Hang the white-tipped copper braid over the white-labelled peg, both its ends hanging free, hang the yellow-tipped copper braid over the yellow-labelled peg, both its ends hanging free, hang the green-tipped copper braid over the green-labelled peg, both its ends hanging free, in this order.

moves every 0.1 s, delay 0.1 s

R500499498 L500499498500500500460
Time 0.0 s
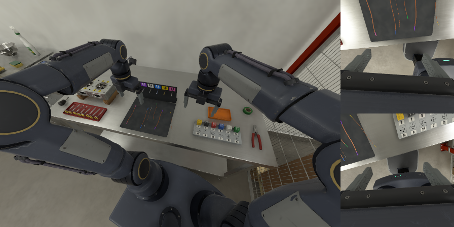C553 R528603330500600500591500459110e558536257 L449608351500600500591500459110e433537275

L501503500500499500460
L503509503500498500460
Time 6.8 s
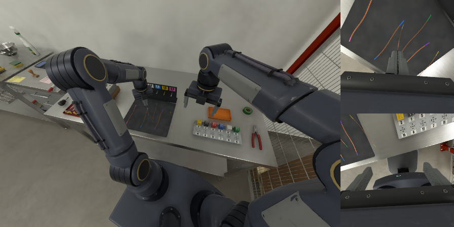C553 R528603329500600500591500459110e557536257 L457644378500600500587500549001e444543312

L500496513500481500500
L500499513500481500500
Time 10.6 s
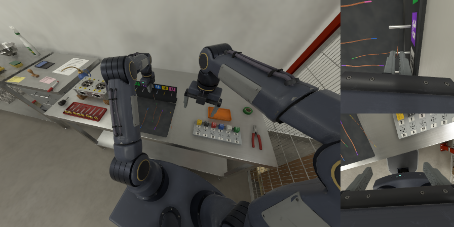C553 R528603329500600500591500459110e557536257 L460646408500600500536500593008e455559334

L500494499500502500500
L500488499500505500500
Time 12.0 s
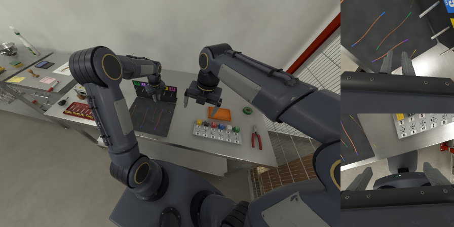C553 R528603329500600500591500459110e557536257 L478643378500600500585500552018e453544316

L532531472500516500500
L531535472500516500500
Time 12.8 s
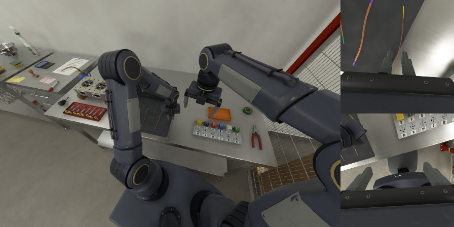C554 R534599327500600500591500458110e562532255 L504666359500600500600500503018e468547324

L500504499
hold
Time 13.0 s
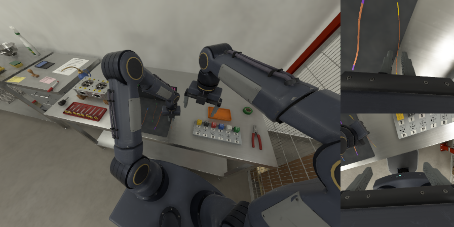C554 R534599327500600500591500458110e562532255 L504667359500600500600500499018e468547325

hold
hold
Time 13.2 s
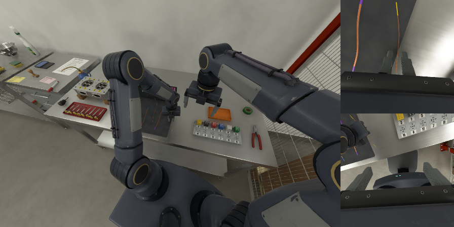C553 R528602329500600500591500459110e557536257 L499671361500600500600500500018e463551327

L500500499
L500502500500501500500
L501504501
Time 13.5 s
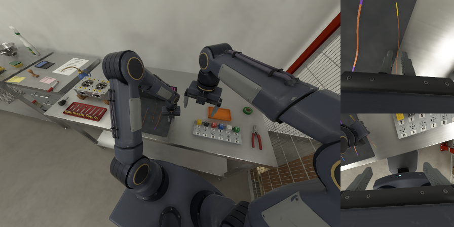C554 R534599327500600500591500458110e562532255 L504668359500600500600500498018e469548326

L501505501
L500504500
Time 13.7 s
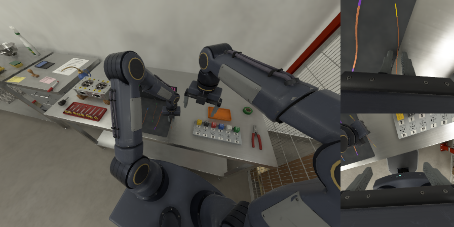C553 R528602329500600500591500459110e557536257 L499673361500600500600500499018e464552328

L500503499
L500503499
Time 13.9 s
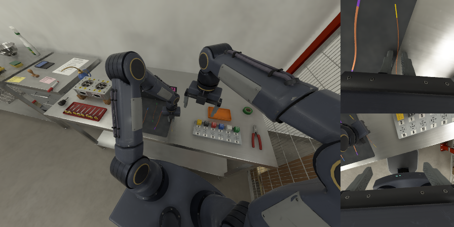C554 R534599327500600500591500458110e562532255 L504670360500600500600500498018e470549327

L500503499
L500499499
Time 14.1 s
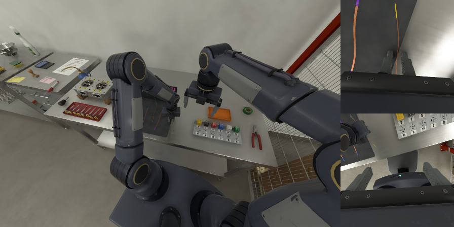C554 R534599327500600500591500458110e562532255 L504670360500600500600500498018e470549327

hold
hold
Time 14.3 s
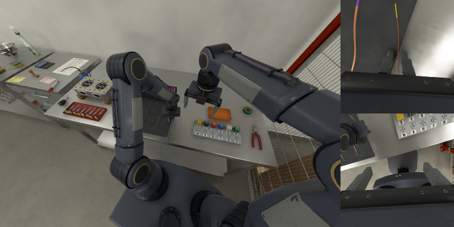C554 R534599327500600500591500458110e562532255 L504670360500600500600500498018e470549327

hold
hold
hold
L500499499500500500490
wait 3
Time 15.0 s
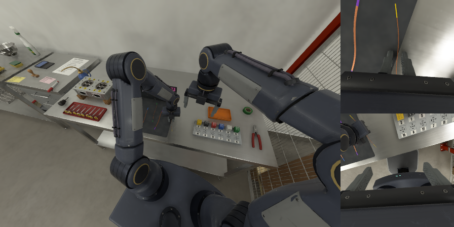C554 R534599327500600500591500458110e562532255 L504670360500600500600500498018e470549327

hold
hold
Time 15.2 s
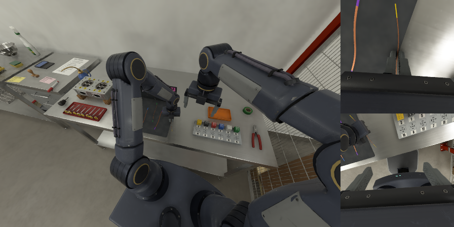C554 R534599327500600500591500458110e562532255 L504670360500600500600500498006e470549327

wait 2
L500500499501500500497
hold
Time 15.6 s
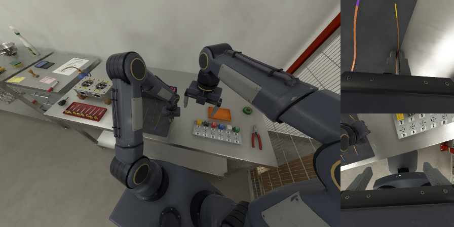C554 R534599327500600500591500458110e562532255 L504670360500600500600500498001e470549327

L500498499
L500494499
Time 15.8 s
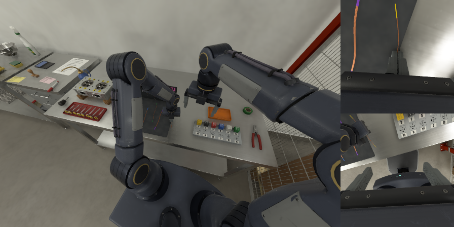C554 R534599327500600500591500458110e562532255 L504670360500600500600500498001e470549327

L501488499500499500500
L501480498500496500500
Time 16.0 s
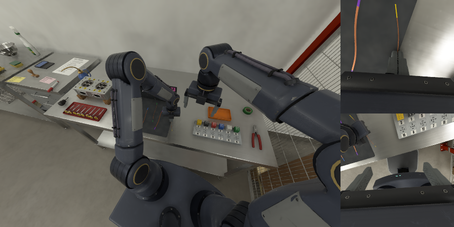C554 R534599327500600500591500458110e562532255 L504669360500600500600500499001e469548325

L500473499500491500500
L498467501500486500500
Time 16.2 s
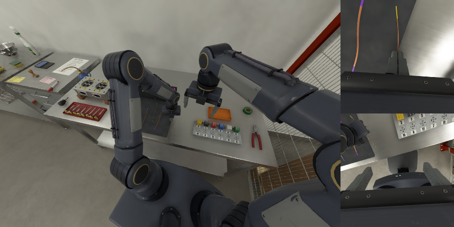C553 R528602329500600500591500459110e557536257 L499667361500600500600500504001e462549324

L497464504500483500500
L495464508500483500500
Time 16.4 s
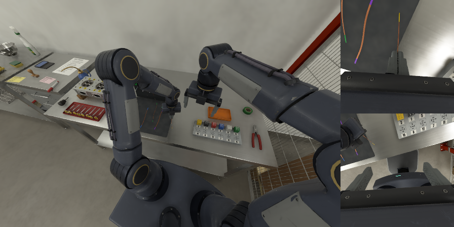C554 R534599327500600500591500458110e562532255 L504654361500600500598500518001e465542318

L493466511500483500500
L491472514500482500500
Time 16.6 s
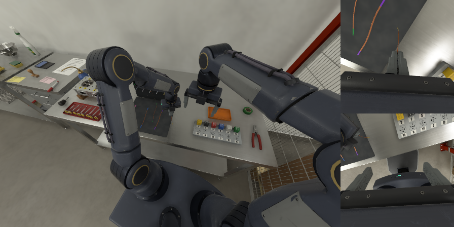C554 R534599327500600500591500458110e562532255 L502647363500600500595500531001e463540315

L490479515500482500500
L489485515500482500500
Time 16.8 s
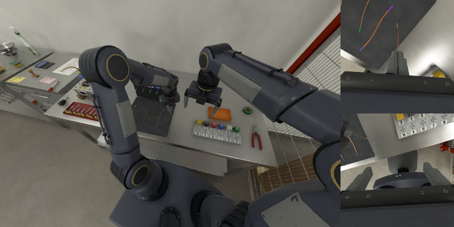C554 R534599327500600500591500458110e562532255 L500643366500600500591500541001e462539313

L489492515500482500500
L490497515500483500500
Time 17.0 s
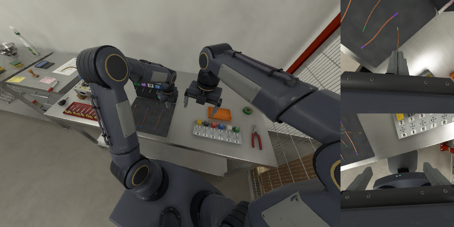C553 R528602329500600500591500459110e557536257 L492644371500600500585500553001e457543315

L490499515500483500500
L490499516500482500500
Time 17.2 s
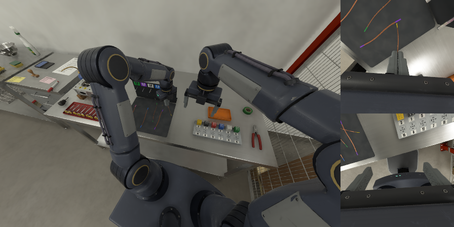C553 R528602329500600500591500459110e557536257 L490644376500600500575500567001e457544317

L489499516500482500500
L490499515501483500500
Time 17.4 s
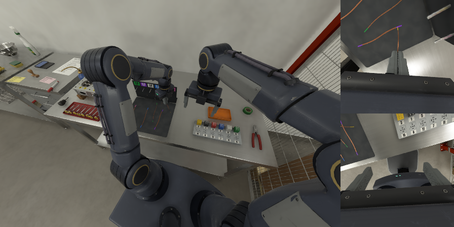C553 R528602329500600500591500459110e557536257 L487644379500600500565500576001e458545318

L490500516501483501500
L493499519500482500500
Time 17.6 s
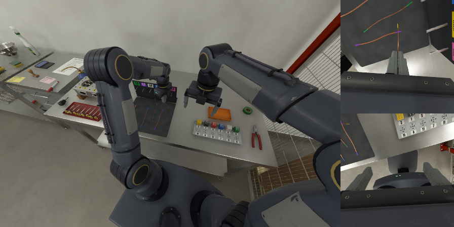C553 R528602329500600500591500459110e557536257 L485644383500600500554500584001e459546320

L496499523500483500500
L500499527500487500500
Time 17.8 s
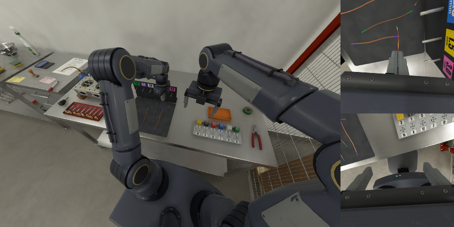C553 R528602329500600500591500459110e557536257 L484644388500600500542500591001e461548323

L504500527501492500500
L505502525
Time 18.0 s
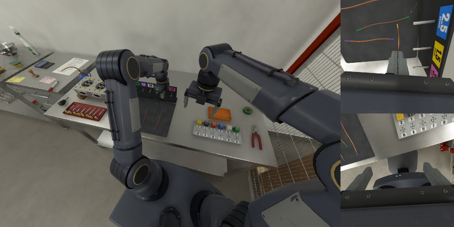C553 R528602329500600500591500459110e557536257 L484644393500600500537500593001e463551327

L505503521500499500500
L504504515
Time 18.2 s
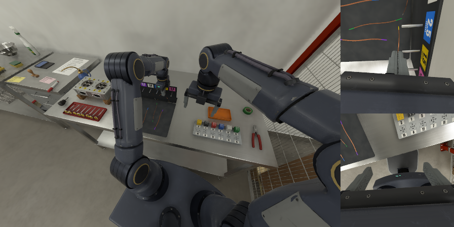C553 R528602329500600500591500459110e557536257 L485645400500600500535500594001e465555330

L502503507
L501501502
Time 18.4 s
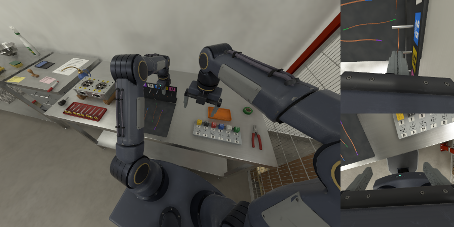C553 R528602329500600500591500459110e557536257 L486646402500600499535501594001e466556332

hold
hold
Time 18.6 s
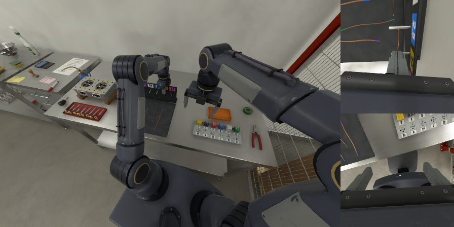C553 R528602329500600500591500459110e557536257 L486646402500600500535500594001e466556332

hold
hold
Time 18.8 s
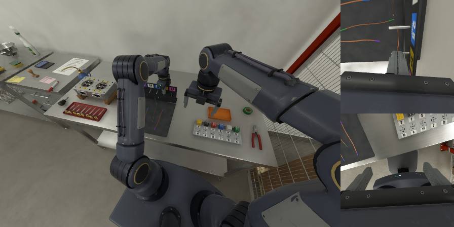C553 R528602329500600500591500459110e557536257 L486646402500600500535500594001e466556332

hold
hold
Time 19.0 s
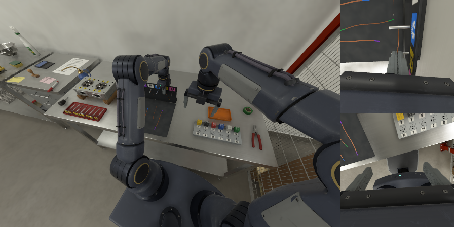C553 R528602329500600500591500459110e557536257 L486646402500600500535500594001e466556332

hold
hold
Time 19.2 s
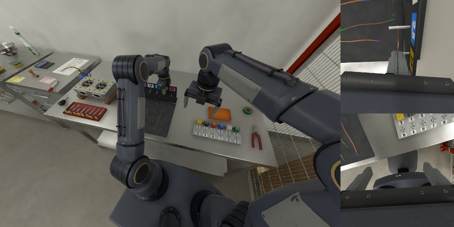C553 R528602329500600500591500459110e557536257 L486646402500600500535500594001e466556332

hold
hold
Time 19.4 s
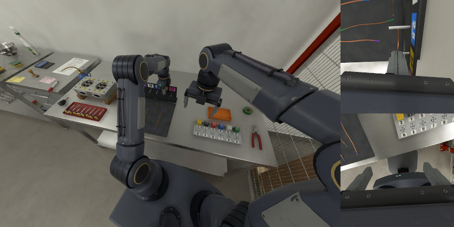C553 R528602329500600500591500459110e557536257 L486646402500600500535500594001e466556332

hold
hold
